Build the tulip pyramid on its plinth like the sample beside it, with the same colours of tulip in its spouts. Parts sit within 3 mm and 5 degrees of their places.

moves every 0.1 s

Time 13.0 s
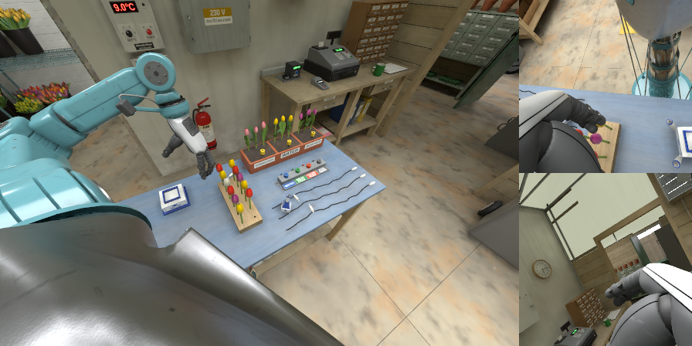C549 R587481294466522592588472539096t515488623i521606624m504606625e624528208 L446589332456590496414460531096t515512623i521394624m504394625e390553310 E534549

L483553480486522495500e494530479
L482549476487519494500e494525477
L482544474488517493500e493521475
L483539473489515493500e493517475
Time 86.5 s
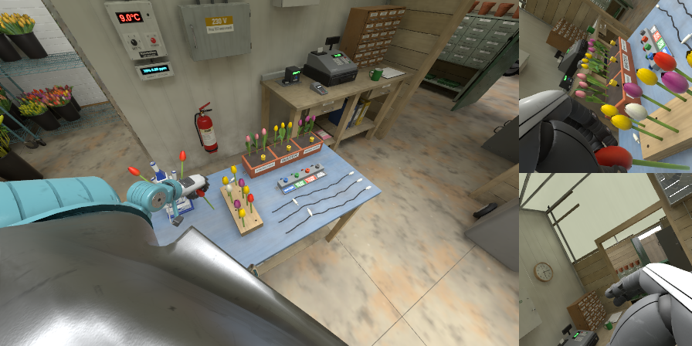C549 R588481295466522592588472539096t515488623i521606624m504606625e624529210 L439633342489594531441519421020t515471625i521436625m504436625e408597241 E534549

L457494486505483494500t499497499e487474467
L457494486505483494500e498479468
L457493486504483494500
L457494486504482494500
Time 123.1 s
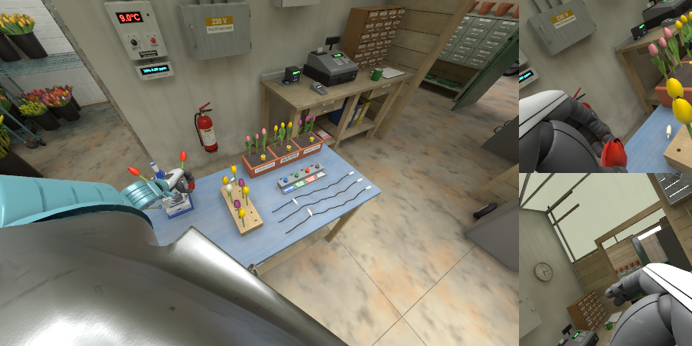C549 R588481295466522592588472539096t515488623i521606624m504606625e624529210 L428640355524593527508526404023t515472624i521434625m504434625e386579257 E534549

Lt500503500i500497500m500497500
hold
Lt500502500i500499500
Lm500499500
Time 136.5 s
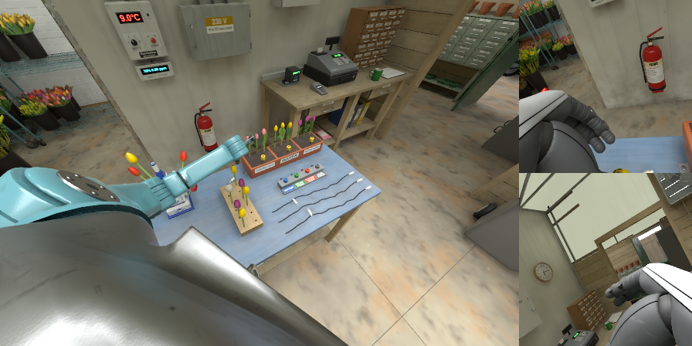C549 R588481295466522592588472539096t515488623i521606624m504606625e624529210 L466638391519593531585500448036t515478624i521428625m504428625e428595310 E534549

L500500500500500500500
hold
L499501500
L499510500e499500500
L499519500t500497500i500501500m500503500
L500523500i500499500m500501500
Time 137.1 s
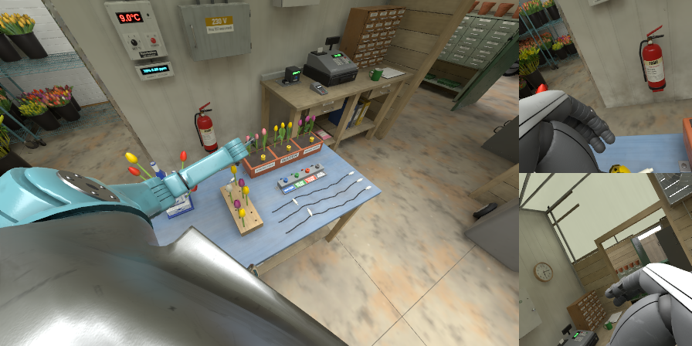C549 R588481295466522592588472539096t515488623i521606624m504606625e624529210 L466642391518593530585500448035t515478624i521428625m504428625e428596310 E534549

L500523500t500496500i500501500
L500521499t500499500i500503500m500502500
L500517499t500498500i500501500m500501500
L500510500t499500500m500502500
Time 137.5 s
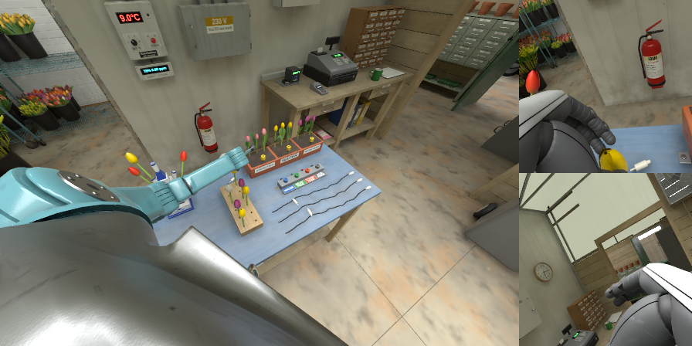C549 R588481295466522592588472539096t515488623i521606624m504606625e624529210 L466650391518593530585500448030t515475624i521430625m504430625e430598309 E534549

Lt500499500
Lt500498500i500501500
Li500503500m500503500
Lt500496500m500505500
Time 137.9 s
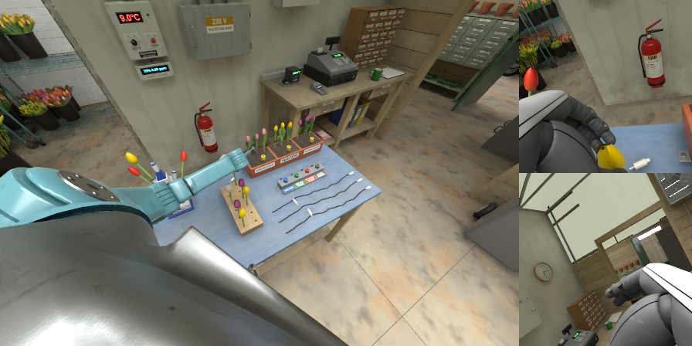C549 R588481295466522592588472539096t515488623i521606624m504606625e624529210 L466652391519593530585500448027t515473624i521431625m504432625e430598308 E534549

Lt500496500i500503500
Lt500496500i500503500m500505500
Lt500501500i500503501m500499500
Li500503501
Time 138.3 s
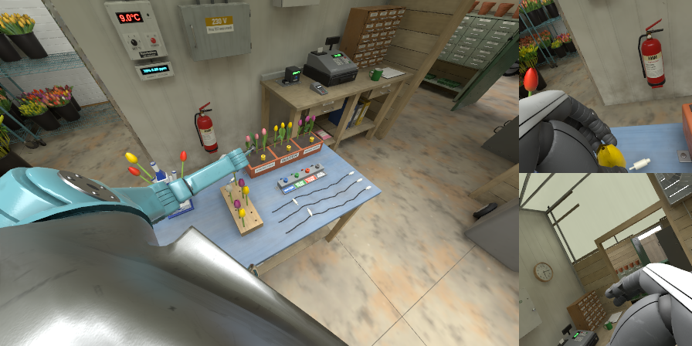C549 R588481295466522592588472539096t515488623i521606624m504606625e624529210 L466652391518593530585500448023t515472625i521434625m504434626e430598309 E534549

Li500504500
Li500506500
Li500506500
Li500503500
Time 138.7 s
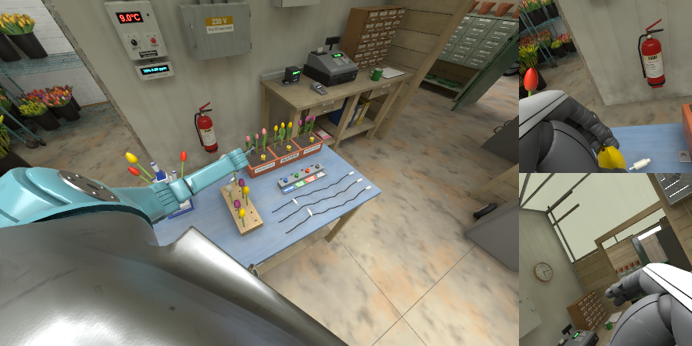C549 R588481295466522592588472539096t515488623i521606624m504606625e624529210 L466652391518593530585500448023t515474625i522438626m504433625e430598308 E534549

Lt500495499i499501499m500502499
hold
L500499500t500494499i500501499
L500492500i500503499m500501500
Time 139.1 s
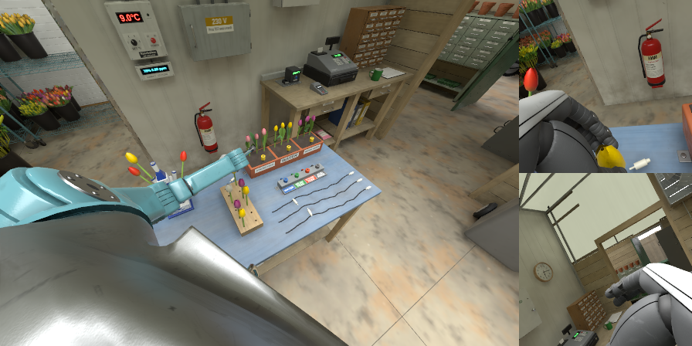C549 R588481295466522592588472539096t515488623i521606624m504606625e624529210 L466651391518593530585500448021t515472624i521438625m504434625e430598308 E534549

L500484500
L500479500
L500477500
L500479500e494494506
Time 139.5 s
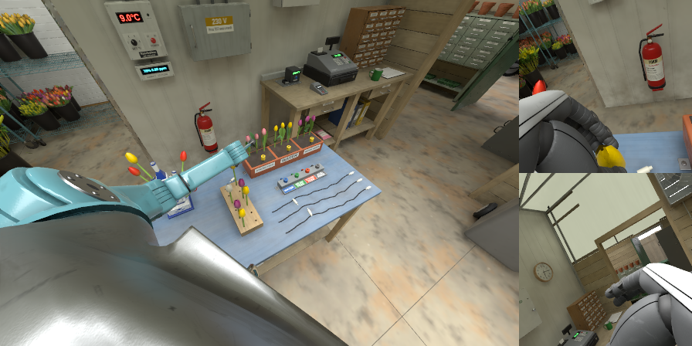C549 R588481295466522592588472539096t515488623i521606624m504606625e624529210 L466642391519593531585500448020t515472624i521438625m504434625e428597309 E534549

L500484500
L500492500
hold
hold
hold
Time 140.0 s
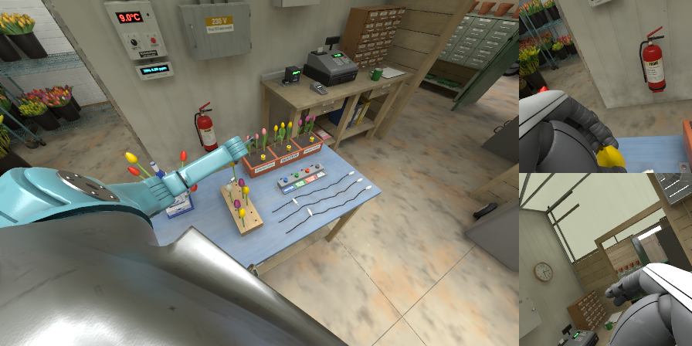C549 R588480295466522592588472539096t515488623i521606624m504606625e624529210 L466639391519593530585500448020t515471624i521438625m504435625e427595311 E534549

L492493501498500501500
L482485502497498502500
L470479504495497502500
L461476506494496503500
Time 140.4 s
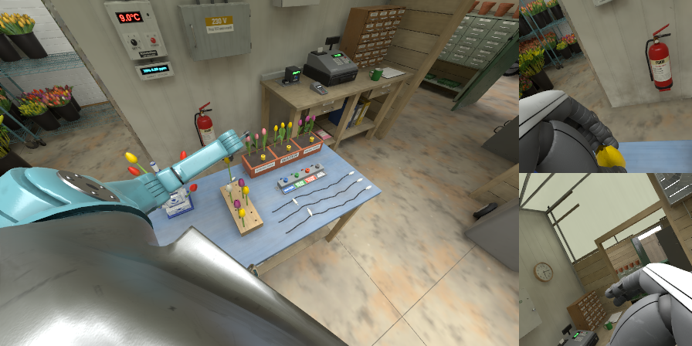C549 R588480295466522592588472539096t515488623i521606624m504606625e624529210 L459634391516595527586500450020t515471624i521438625m504435625e423592312 E534549

L456474507493495504500
L455473507492495504500
L455473507492495503500e481477508
L455474506493495503500e482477508
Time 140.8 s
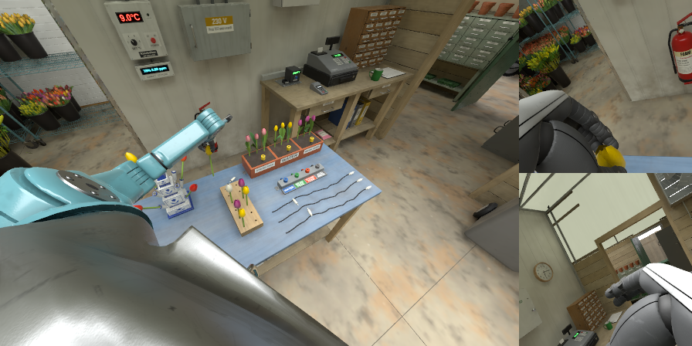C549 R588481295466522592588472539096t515488623i521606624m504606625e624529210 L442624394510598518589499455020t515471624i521438625m504435625e415584315 E534549

L455474506493495504500e484478507
L456474507493495504500
L455473507493495504500
L456474506493495504500
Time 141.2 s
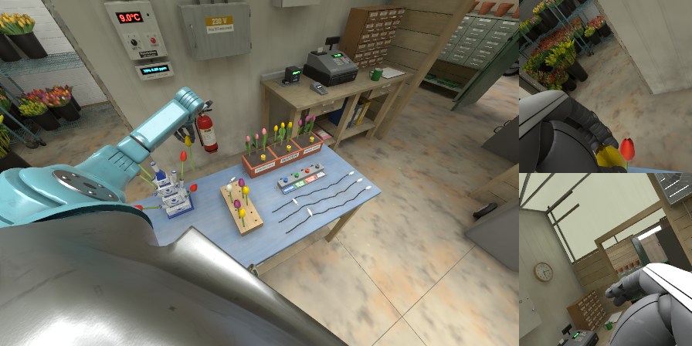C549 R588481295466522592588472539096t515488623i521606624m504606625e624529210 L420612396504600507593499463020t515471624i521438625m504435625e409575318 E534549

L459478505493495503500
L464485503494496503500
L477497500496497503500t501498500m500501500
L489507497498498502500
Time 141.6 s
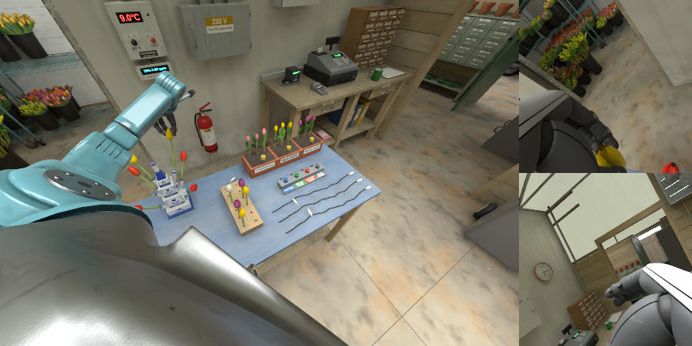C549 R588481295466522592588472539096t515488623i521606624m504606625e624529210 L405605397499600499595500469020t515471624i521438625m504435625e407569320 E534549

L497508498
L499504499t501496499
hold
hold
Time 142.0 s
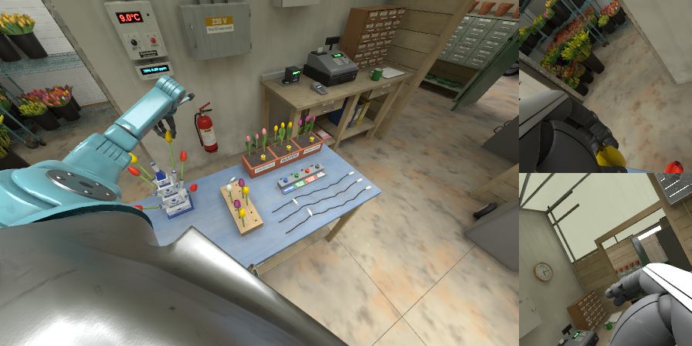C549 R588481295466522592588472539096t515488623i521606624m504606625e624529210 L404607396499600498595501469019t515471624i521439625m504435625e407569320 E534549

L500501500498500500500
L500502499497500500500
L500505498
L499507497
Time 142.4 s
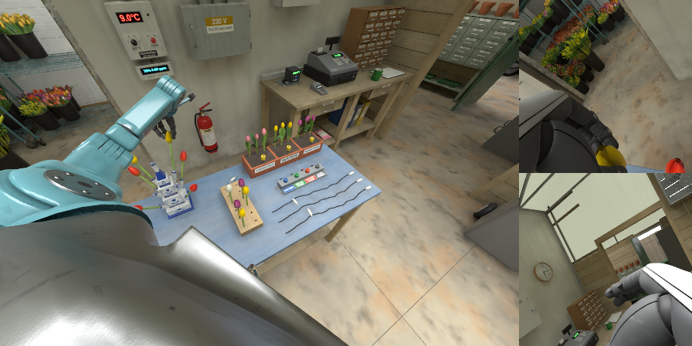C549 R588481295466522592588472539096t515488623i521606624m504606625e624529210 L404608396499600495595500469019t516471624i521439625m504435625e407570320 E534549

L499508497
L499507498
L499505499
hold
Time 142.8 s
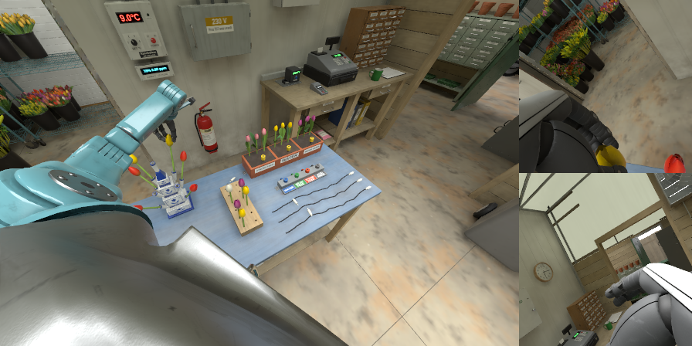C549 R588481295466522592588472539096t515488623i521606624m504606625e624529210 L404611395499600495595500469019t516471624i521439625m504435625e407571319 E534549

hold
hold
hold
hold
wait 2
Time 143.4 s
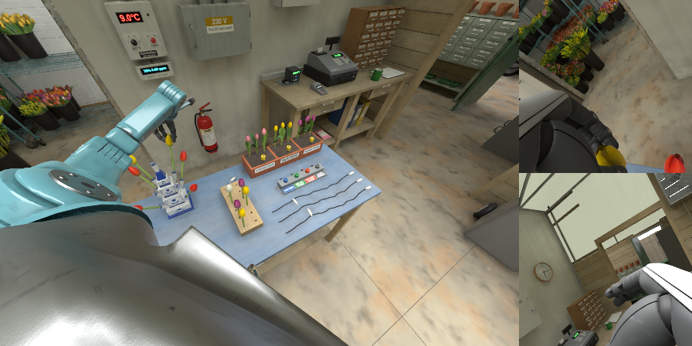C549 R588481295466522592588472539096t515488623i521606624m504606625e624529210 L403612395499600495595500469019t516471624i521439625m504435625e407571319 E534549

L500505497t499497500m500501500
L499511495500500501500
L499514495
L498513495
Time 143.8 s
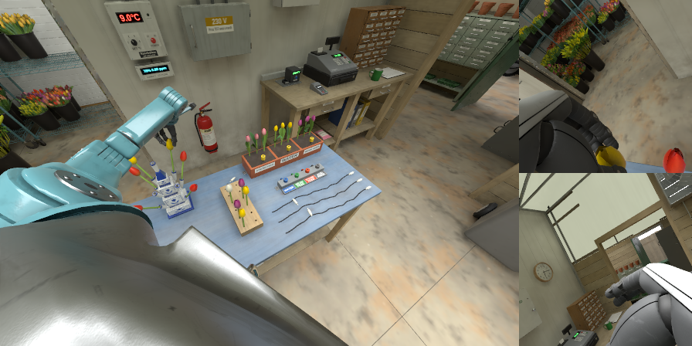C549 R588481295466522592588472539096t515488623i521606624m504606625e624529210 L403616393498600495595501469019t515471625i521439625m504435625e406572318 E534549

L498513495500501501500
L499511496
L500507497
Lt500498499
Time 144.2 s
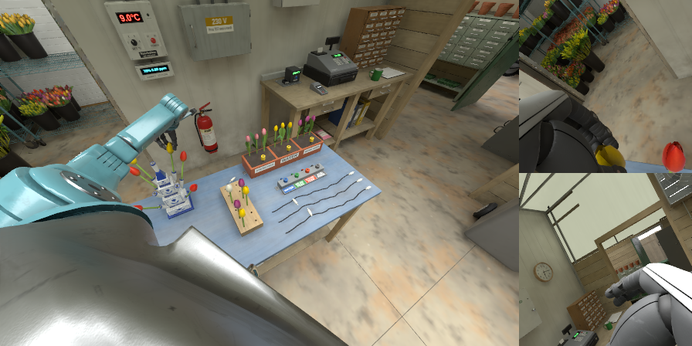C549 R588481295466522592588472539096t515488623i521606624m504606625e624529210 L403619392497600496595502468019t515471625i521439625m504435625e405574316 E534549

Lt500499500i500501500
Lt500501500i500499500m500499500
Lt500501500i500498500m500498500
Lt500502500i500497500m500497500
Lt500503500i500497500m500497500
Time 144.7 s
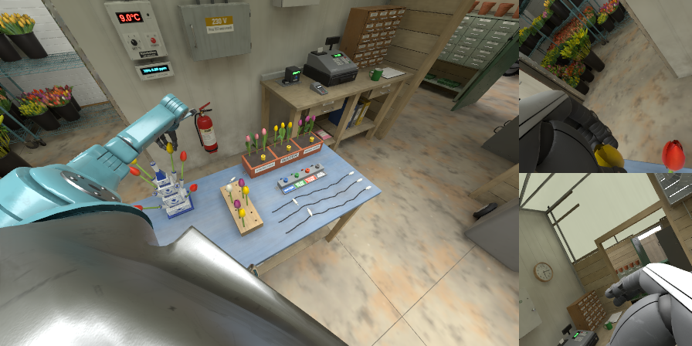C549 R588481295466522592588472539096t515488623i521606624m504606625e624529210 L403620391497600495595501468022t515472625i521437625m504434625e405574316 E534549

Lt500505500i500494500m500496500
Lt500503500m500498500
hold
Lt501500500
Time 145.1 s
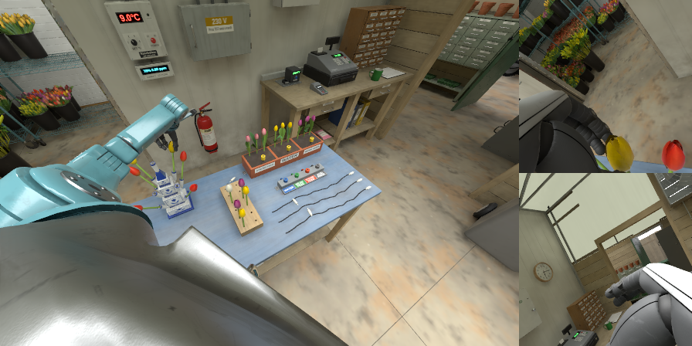C549 R588481295466522592588472539096t515488623i521606624m504606625e624529210 L403620391497600495595501468030t514476625i521431625m504430625e405574316 E534549

hold
hold
L501489504t500504500i500495500m500496500
L503478508500501500500t500502500i500497500m500498500e501489508
L505472507500505501500m500498500
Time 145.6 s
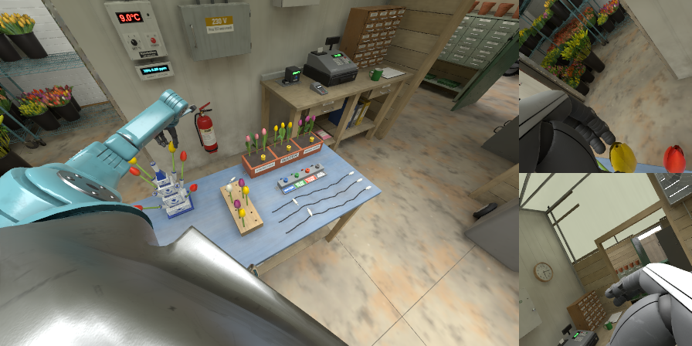C549 R588481295466522592588472539096t515488623i521606624m504606625e624529210 L403617392497600495595501468034t515478625i521429625m504429625e406572317 E534549

L508472502500511501500
L516481497500516502500
L524491495501518502500
L528497494500518502500
